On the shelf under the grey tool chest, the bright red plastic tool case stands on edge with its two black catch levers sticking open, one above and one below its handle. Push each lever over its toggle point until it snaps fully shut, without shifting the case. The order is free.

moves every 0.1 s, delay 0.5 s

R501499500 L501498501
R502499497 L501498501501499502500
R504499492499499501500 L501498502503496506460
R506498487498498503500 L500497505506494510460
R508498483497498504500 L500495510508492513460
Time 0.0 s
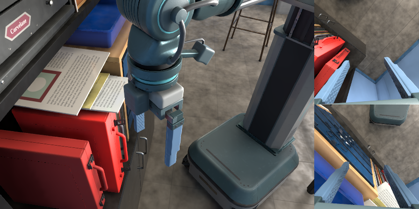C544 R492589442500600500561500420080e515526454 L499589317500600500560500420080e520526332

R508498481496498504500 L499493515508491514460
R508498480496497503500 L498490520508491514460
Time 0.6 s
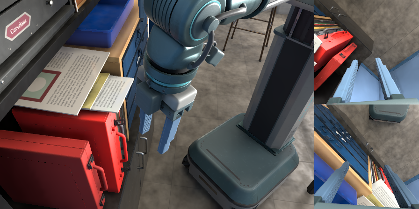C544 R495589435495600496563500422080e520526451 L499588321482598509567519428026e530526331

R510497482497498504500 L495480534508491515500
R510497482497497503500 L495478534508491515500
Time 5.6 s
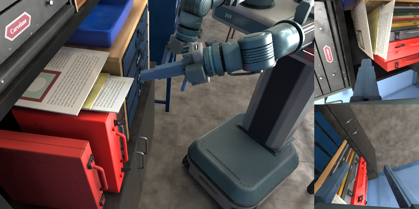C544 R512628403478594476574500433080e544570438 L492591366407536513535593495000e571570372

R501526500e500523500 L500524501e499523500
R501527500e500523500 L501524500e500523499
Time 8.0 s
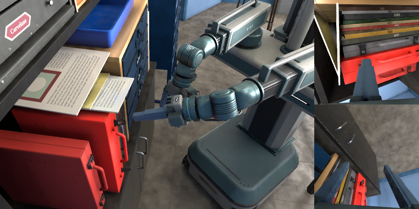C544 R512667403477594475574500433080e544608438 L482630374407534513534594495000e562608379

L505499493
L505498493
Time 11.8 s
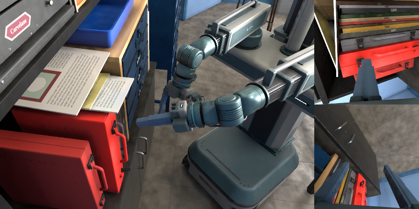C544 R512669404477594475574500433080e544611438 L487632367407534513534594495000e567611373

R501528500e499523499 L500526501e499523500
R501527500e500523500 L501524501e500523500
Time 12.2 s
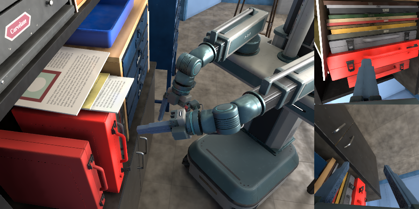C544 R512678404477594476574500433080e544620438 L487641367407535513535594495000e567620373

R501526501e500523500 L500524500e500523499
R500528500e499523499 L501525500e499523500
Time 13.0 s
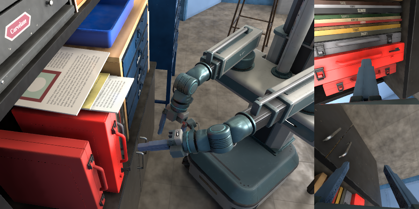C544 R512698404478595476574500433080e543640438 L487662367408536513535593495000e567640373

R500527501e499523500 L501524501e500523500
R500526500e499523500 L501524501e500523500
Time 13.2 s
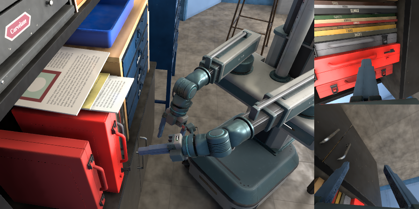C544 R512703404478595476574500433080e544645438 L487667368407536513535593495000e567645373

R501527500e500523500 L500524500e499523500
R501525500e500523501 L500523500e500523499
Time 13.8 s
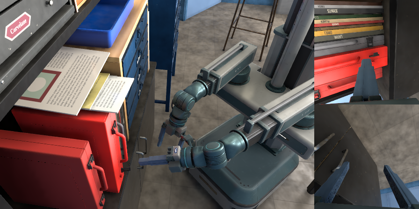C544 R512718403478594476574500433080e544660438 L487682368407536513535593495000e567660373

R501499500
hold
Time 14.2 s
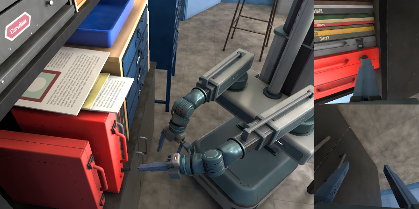C544 R512727404477594475574500433080e544668438 L487690368407534513534594495000e567668373

L500499502
L496499509500500500500
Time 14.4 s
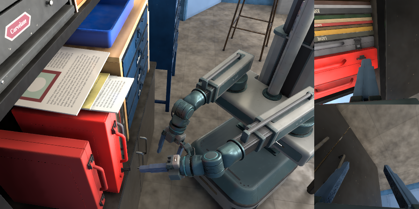C544 R512727403477594475574500433080e544668438 L487690367407534513534594495000e567668373

L491499517
L486499519
L483499514
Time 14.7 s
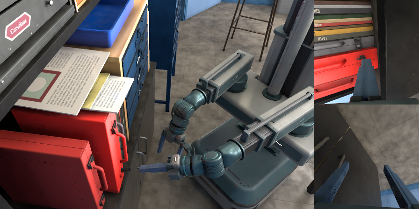C544 R512727404477594475574500433080e544668438 L487690368407534513534594495000e567668373

L482499507
L484499502
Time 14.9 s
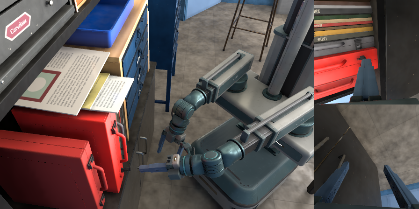C544 R512727403477594475574500433080e544668438 L486690369407534513534594495000e566668374

L490499498
L495499495
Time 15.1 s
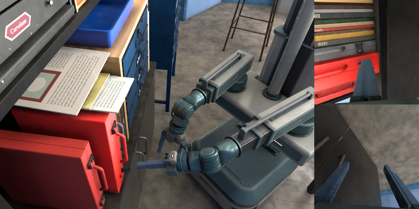C544 R512727404477594475574500433080e544668438 L484690373407534513534594495000e564668377

L500499493
L503499493
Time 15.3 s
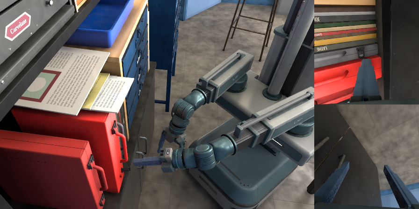C544 R512727404477594475574500433080e544668438 L480690375407534513534594495000e560668379

L505498493
L505498493
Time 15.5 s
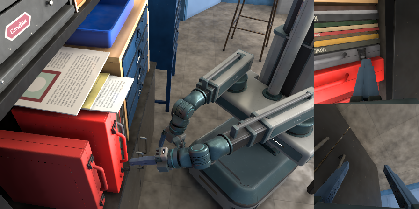C544 R512727404477594475574500433080e544668438 L477690374407535513534594495000e558668378

L504499492
L502499492
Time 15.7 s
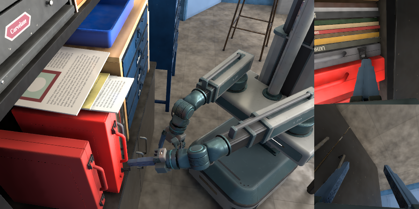C544 R512727404477594475574500433080e544668438 L477690373407535513534594495000e557668377

L501499492
L500499492
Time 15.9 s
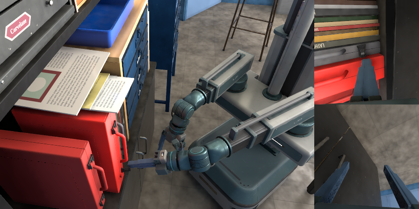C544 R512727404477594475574500433080e544668438 L477690371407535513534594495000e558668375

L498499492
L496499493
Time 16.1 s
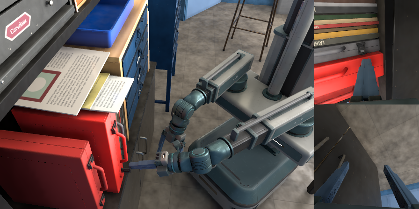C544 R512727404477594475574500433080e544668438 L478690370407535513534594495000e559668374

L495499494
L494499494
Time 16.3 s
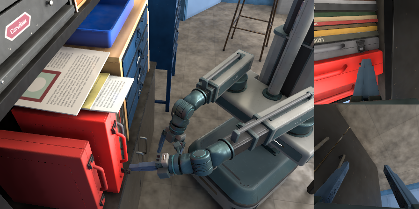C544 R512727404477594475574500433080e544668438 L478690368407535513534594495000e559668373

L494499495
L494499496
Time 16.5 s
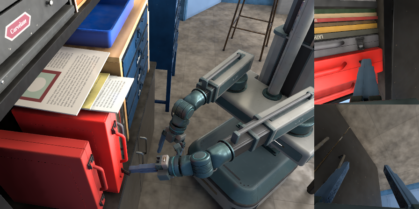C544 R512727404477594475574500433080e544668438 L478690366407535513534594495000e558668371

L494499498
L494499499
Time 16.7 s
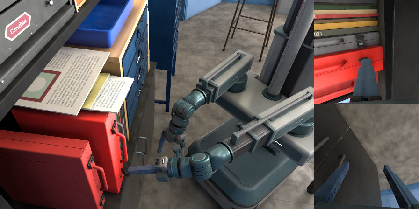C544 R512727404477594475574500433080e544668438 L477690365407535513534594495000e557668370

L495499500
L497499501
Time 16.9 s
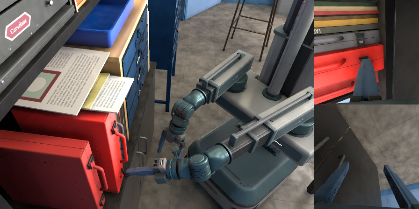C544 R512727404477594475574500433080e544668438 L476690364407535513534594495000e556668369

hold
hold
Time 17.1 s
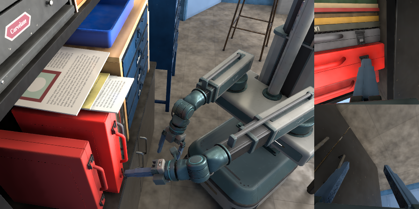C544 R512727403477594475574500433080e544668438 L474690363407535513534594495000e554668368

L504498501
L510498501
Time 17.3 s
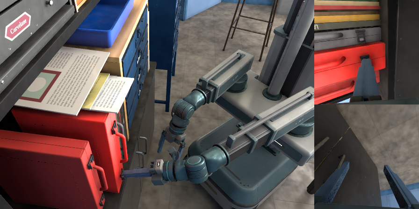C544 R512727403477594475574500433080e544668438 L473690363407535513534594495000e553668368

L521499501
L531499502500500500540
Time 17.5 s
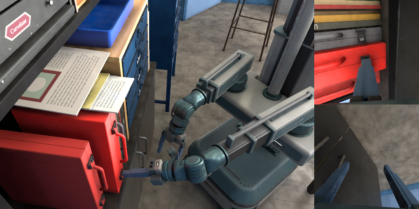C544 R512727403477594475574500433080e544668438 L473690363407535513534594495000e553668368

L540499502500500500540
L545499502500500500540
L542498501500500500540
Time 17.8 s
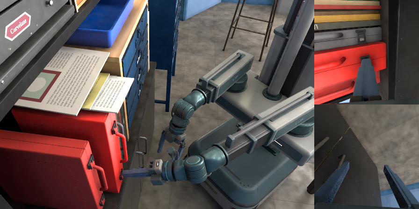C544 R512727404477594475574500433080e544668438 L474690363407534513534594495000e555668368

L534499502500500500540
L519499501500500500540
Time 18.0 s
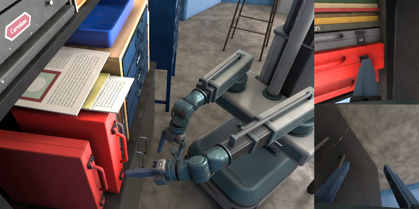C544 R512727404477594475574500433080e544668438 L479690363407535513534594495000e560668369

L507499500500500500538
hold
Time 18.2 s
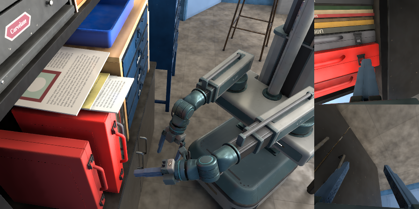C544 R512727404477594475574500433080e544668438 L488690363407535513534594495006e569668370

hold
hold
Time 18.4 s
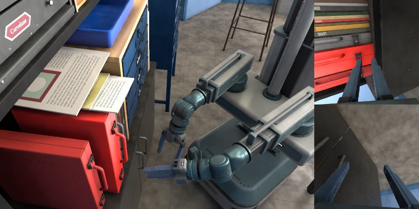C544 R512727404477594475574500433080e544668438 L496690364407534513534594495035e576668371

hold
hold
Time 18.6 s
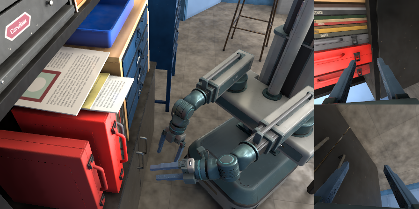C544 R512727404477594475574500433080e544668438 L499690364407534513534594495064e578668371

hold
hold
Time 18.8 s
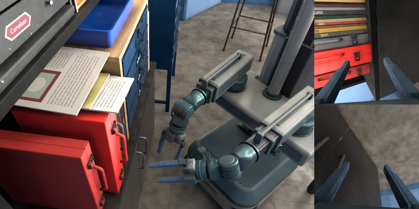C544 R512727404477594475574500433080e544668438 L499690364407535513534594495080e578668371

hold
hold
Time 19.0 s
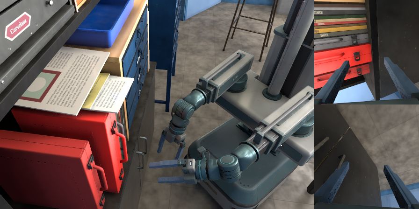C544 R512727404477594475574500433080e544668438 L499690364407535513534594495080e578668371

hold
hold
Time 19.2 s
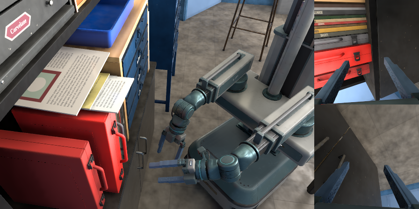C544 R512727404477594475574500433080e544668438 L499690364407535513534594495080e578668371

hold
hold
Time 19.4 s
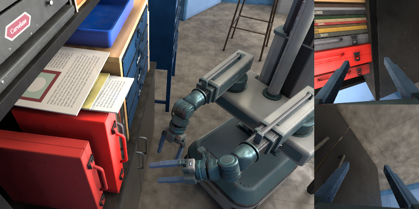C544 R512727403477594475574500433080e544668438 L499690364407535513534594495080e578668371

hold
hold
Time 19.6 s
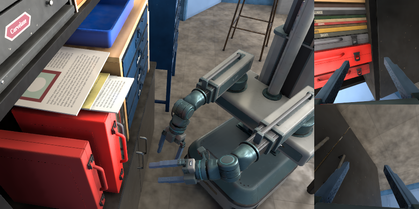C544 R512727404477594475574500433080e544668438 L499690364407535513534594495080e578668371

done
